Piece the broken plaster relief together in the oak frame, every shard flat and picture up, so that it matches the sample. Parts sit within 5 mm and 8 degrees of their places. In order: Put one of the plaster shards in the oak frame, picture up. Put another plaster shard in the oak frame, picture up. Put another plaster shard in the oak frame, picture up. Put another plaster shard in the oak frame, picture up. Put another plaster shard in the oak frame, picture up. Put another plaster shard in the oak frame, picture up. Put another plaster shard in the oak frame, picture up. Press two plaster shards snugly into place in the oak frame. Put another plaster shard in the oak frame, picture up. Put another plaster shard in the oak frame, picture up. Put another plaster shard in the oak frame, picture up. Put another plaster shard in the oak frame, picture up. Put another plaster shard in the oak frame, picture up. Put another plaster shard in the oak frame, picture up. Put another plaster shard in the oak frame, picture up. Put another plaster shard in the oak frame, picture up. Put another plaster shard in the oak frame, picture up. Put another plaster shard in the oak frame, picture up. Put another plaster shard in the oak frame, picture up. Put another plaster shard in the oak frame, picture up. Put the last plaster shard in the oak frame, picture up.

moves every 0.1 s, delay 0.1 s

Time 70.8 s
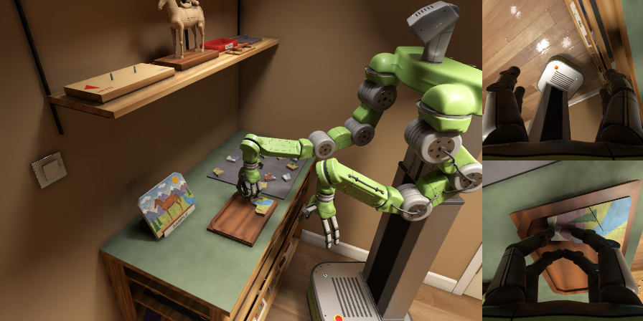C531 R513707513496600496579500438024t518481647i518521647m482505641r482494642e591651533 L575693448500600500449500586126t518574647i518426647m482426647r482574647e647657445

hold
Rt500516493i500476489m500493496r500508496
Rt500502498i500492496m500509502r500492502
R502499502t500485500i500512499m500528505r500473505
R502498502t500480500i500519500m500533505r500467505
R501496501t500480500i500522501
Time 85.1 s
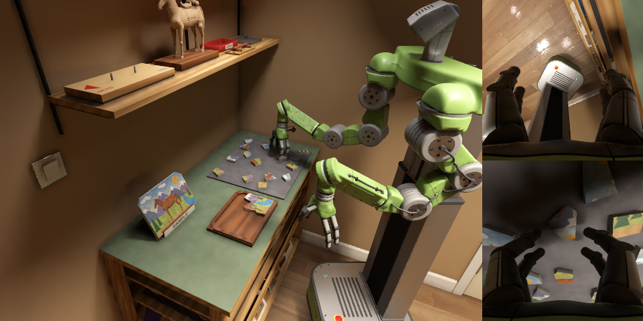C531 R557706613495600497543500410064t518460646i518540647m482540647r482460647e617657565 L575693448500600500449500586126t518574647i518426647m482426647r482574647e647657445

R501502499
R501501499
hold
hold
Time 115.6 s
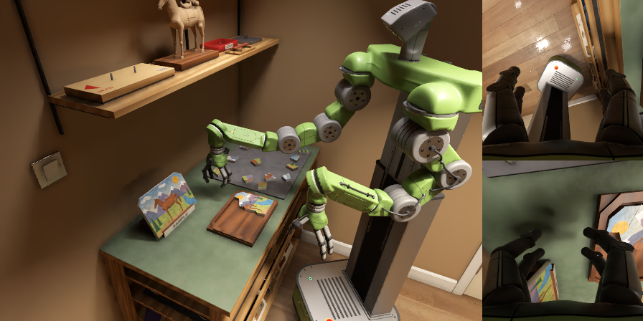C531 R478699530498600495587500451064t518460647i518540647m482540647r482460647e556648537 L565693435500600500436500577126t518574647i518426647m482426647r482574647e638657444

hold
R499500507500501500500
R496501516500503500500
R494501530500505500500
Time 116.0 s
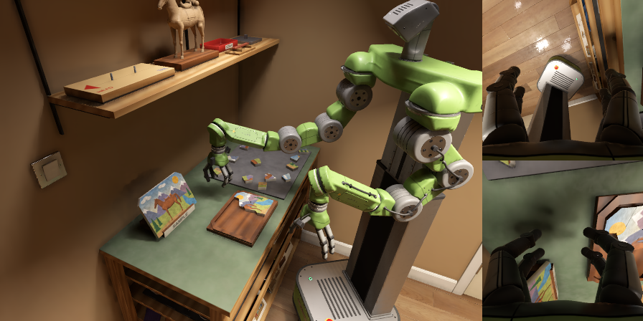C531 R478698533497600495587500450064t518460647i518540647m482540647r482460647e556648539 L566693435500600500436500577126t518574647i518426647m482426647r482574647e637657444

R493500543500507500500
R492499553500509500500
R492501557500510500500
R492503551500509501500
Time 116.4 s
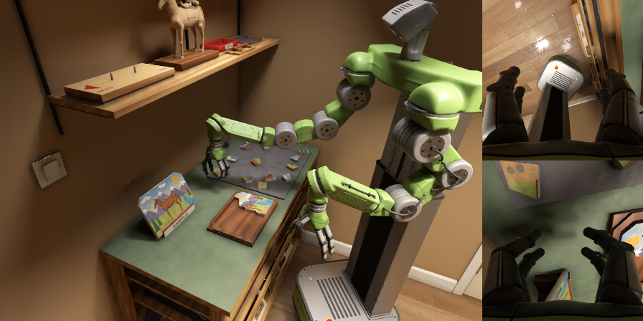C531 R474699552497600495580499440064t518460647i518540647m482540647r482460647e552644548 L566693435500600500436500577126t518574647i518426647m482426647r482574647e638657444

R493506542501507501500
R496511528501505501500
R498514515
R500512506
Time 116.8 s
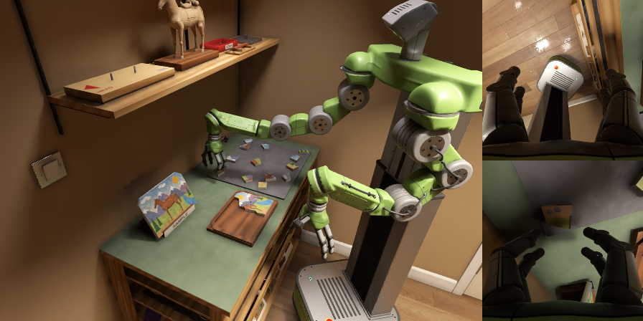C531 R471703568497600495574499433064t518460647i518540647m482540647r482460647e549641555 L565693435500600500436500577126t518574647i518426647m482426647r482574647e638657444

R501506502
R502503499
R501502499
hold
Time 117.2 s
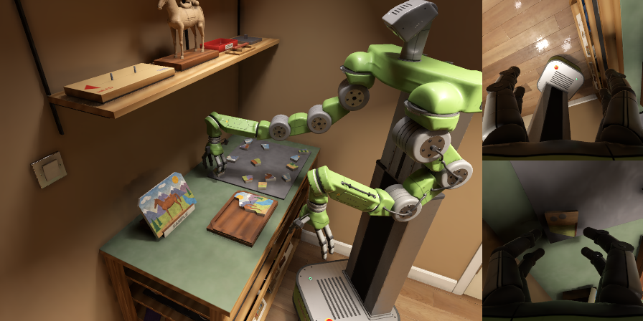C531 R471706569496600496574500433064t518460647i518540647m482540647r482460647e549642555 L566693435500600500436500577126t518574647i518426647m482426647r482574647e638657444

R501500499500501500500
R501500499
hold
R502499500
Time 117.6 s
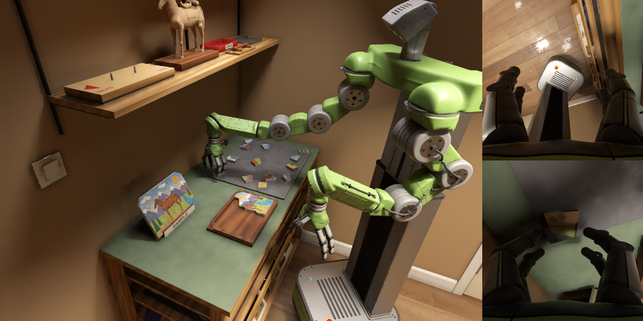C531 R471707568496600496574500432064t518460647i518540647m482540647r482460647e549642555 L565693435500600500436500577126t518574647i518426647m482426647r482574647e638657444

hold
hold
hold
R504503501t500506500i500494500m500494500r500506500
R506508502t500511500i500489500m500489500r500511500
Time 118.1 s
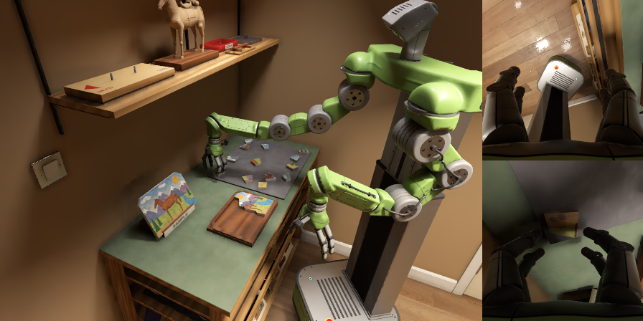C531 R471707569496600496574500433064t518460647i518540647m482540647r482460647e549642555 L565693435500600500436500577126t518574647i518426647m482426647r482574647e638657444

R505508501501499500500t500512500i500488500m500488500r500512500
R502505500t500512500i500488500m500488500r500512500
R501503500500500500500t500512500i500487500m500488500r500512500
Rt500502499i500496499m500497499r500503499
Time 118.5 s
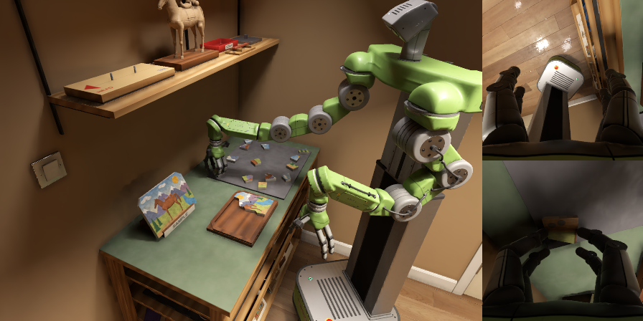C531 R472710569496600497574501433039t518473647i518528647m482527647r482473647e550643555 L566693435500600500436500577126t518574647i518426647m482426647r482574647e638657444

R502501499t500508497i500487496m500490497r500510497
Rt500509497i500486496m500490497r500509497
Ri500486496m500489497r500510497
Rt500511497i500485496m500493498r500507498
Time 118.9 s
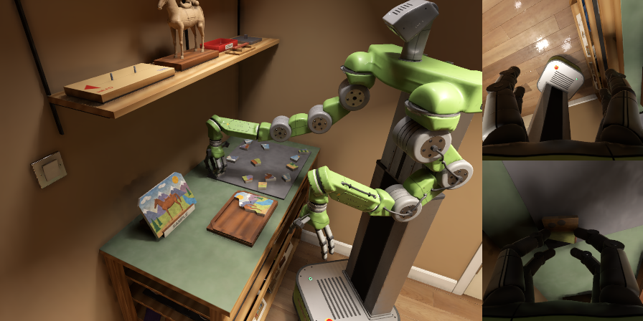C531 R472710569496600496574500433034t518475646i518525646m482516644r482483644e550643555 L566693435500600500436500577126t518574647i518426647m482426647r482574647e637657444

Rt500512496i500483495m500495498r500505498
Rt500513497i500482495m500496499r500505499
R501500499t500514496i500481494m500496499r500505499
R502493499t500515495i500479493m500496498
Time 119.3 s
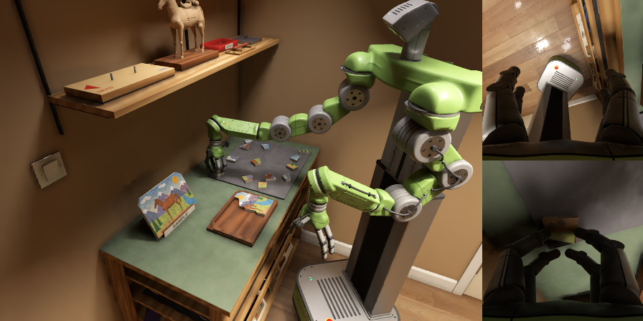C531 R472710569496600496574500433034t518475647i518526647m482510642r482490642e550643555 L566693435500600500436500577126t518574647i518426647m482426647r482574647e638657444

R503485497500501500500t500516495i500478493m500496498r500504498
R508475486500506500500i500476492m500496498r500504498
R517471471500512500500t500517494i500475491m500496498r500505498
R525479456500519500500t500518494i500473490m500495498r500505498
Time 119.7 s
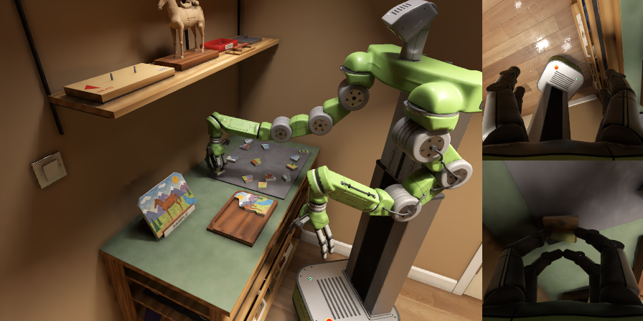C531 R474703566496600496570500429034t518476647i518526647m482507641r482493641e554647552 L565693435500600500436500577126t518574647i518426647m482426647r482574647e638657444

R531491446500524500500t500519493i500472489m500494497r500506497
R533499441500527499500
R533500441499527499500t500520493i500471489m500493497r500507497
R532500441499527499500
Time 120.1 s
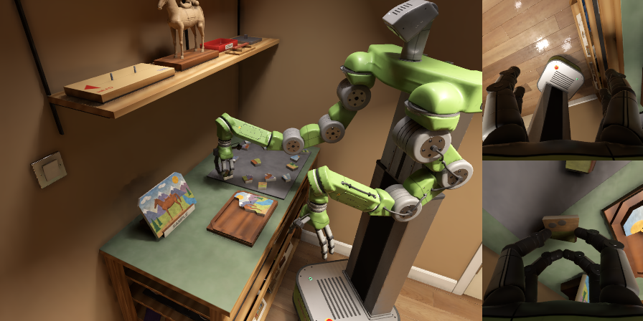C531 R487699543494600499541501409034t518476647i518526647m482506640r482494641e567657541 L566693435500600500436500577126t518574647i518426647m482426647r482574647e638657444

R532500441499527499500
R533500440499527499500
R534500441499526499500
R533500441500526499500
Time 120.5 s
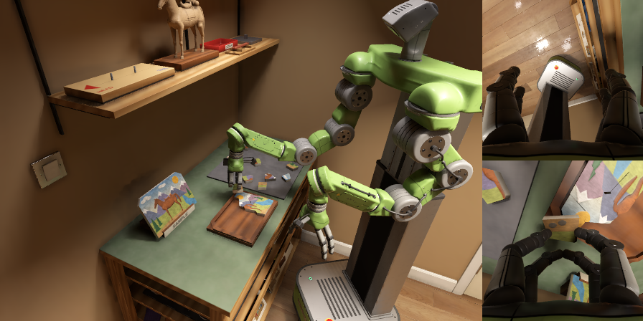C531 R501699519494600500503500400034t518476647i518526647m482506641r482494641e577663532 L566693435500600500436500577126t518574647i518426647m482426647r482574647e637657444

R532500443500526499500
R529500448499523499500e511502483
R525501456499520499500e510497486 Le500501500
R519501467499515500500
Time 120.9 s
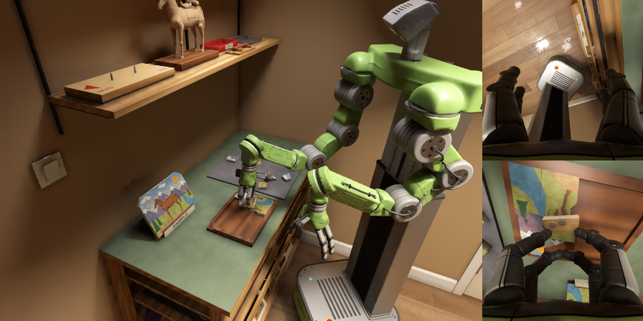C531 R514699496495600502468500405034t518476647i518526647m482506641r482494641e583664524 L566693435500600500436500577126t518574647i518426647m482426647r482574647e637657444

R514501476499511500500
R509502486499507500500
R505503493
R502503498
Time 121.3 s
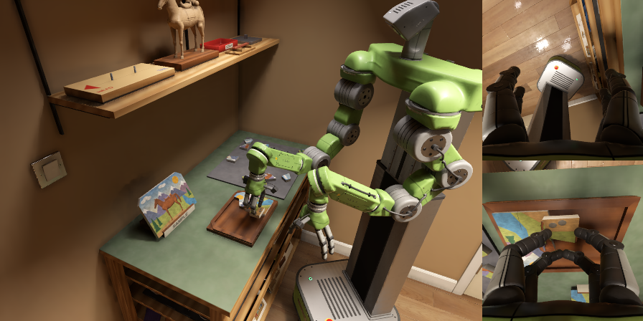C531 R519700487495600503454500411034t518476647i518526647m482506641r482494641e584664522 L566693435500600500436500577126t518574647i518426647m482426647r482574647e637657444

R501503500
R501502501
R501501501500501500500
R501501501
